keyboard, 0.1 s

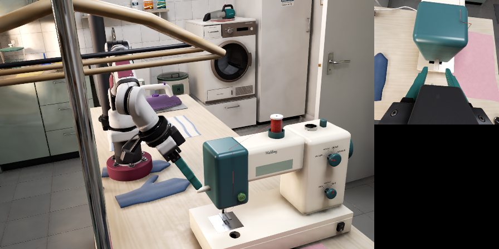R -11 415 727, 47 87 16, 31 0 -95, 46. Camera 1527, -2 36 93, 100 6 0

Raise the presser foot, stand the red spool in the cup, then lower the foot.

> d4 f7 w1
